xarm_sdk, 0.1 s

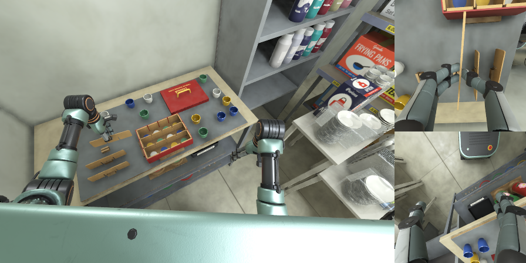R 401 -215 1009, 0 0 -100, 0 100 0, 126, tips 0 -75 146, 12 74 147, -12 74 147. L 491 443 997, 0 0 -100, -91 -41 0, 0, tips 0 8 144, 12 -6 146, -12 -6 146. Base. Camera 121 5 1676, 52 2 -85, 4 -100 0
right.set_servo_cartesian([401.3, -215.1, 1008.9, -180.0, -0.1, 180.0])
right.set_gripper_position(850)
right.move_thumb(0.0, -74.9, 145.6)
right.move_index(11.5, 73.7, 146.7)
right.move_middle(-11.5, 73.7, 146.7)
left.set_servo_cartesian([491.4, 442.8, 996.7, -179.8, -0.2, -66.1])
left.set_gripper_position(0)
left.move_thumb(0.0, 7.8, 144.4)
left.move_index(11.5, -6.2, 146.2)
left.move_middle(-11.5, -6.5, 145.8)
base.move(0.0, 0.0, 0.0)

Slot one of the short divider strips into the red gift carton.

right.set_servo_cartesian([401.7, -215.5, 1008.8, -180.1, -0.1, 180.0])
right.move_index(11.5, 73.6, 146.8)
right.move_middle(-11.5, 73.6, 146.8)
left.set_servo_cartesian([507.4, 391.5, 999.7, -179.2, -0.4, -79.5])
left.move_thumb(0.0, -13.0, 132.6)
left.move_index(11.5, 10.7, 137.9)
left.move_middle(-11.5, 8.8, 138.0)
base.move(0.2, 0.0, 0.0)
